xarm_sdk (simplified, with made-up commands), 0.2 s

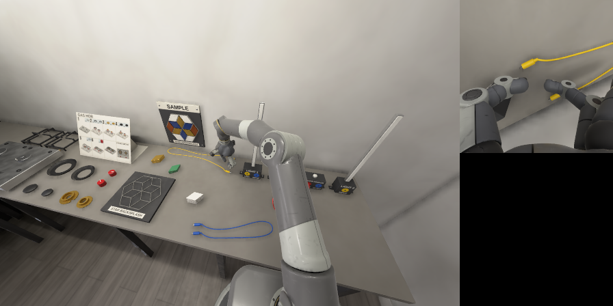R 680 322 66, 5 -4 -100, 68 73 0, 24, tips 0 -25 158, 30 125 156, 0 22 160, -30 124 157. Base. Camera 22 173 751, 73 14 -66, 19 -98 0
arm.set_servo_cartesian([680.5, 321.8, 66.3, 179.8, 3.9, 136.9])
arm.set_gripper_position(133)
arm.move_thumb(0.0, -24.8, 157.7)
arm.move_index(30.3, 125.1, 156.4)
arm.move_middle(0.0, 22.3, 159.8)
arm.move_ring(-30.3, 124.3, 157.0)
base.move(0.0, 0.0, 0.0)

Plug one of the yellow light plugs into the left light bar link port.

arm.set_servo_cartesian([674.6, 320.8, 49.0, 179.9, 3.9, 128.0])
arm.set_gripper_position(187)
arm.move_thumb(0.0, -29.2, 157.7)
arm.move_middle(0.0, 26.8, 159.8)
arm.move_ring(-30.3, 123.7, 157.4)
